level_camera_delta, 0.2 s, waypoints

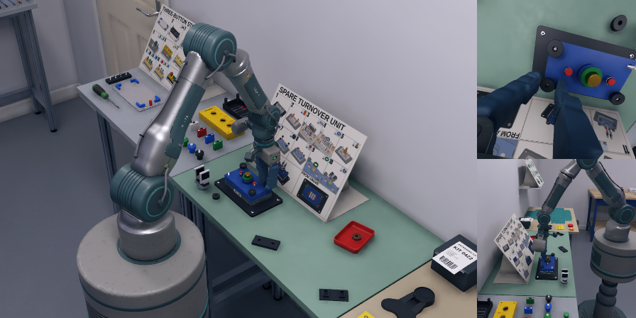R 54 1287 1676, 0 100 0, -52 0 85, 29. Base. Camera 2218, -1 58 81, 100 2 0

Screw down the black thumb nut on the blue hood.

R495497495500440501500 B500500500
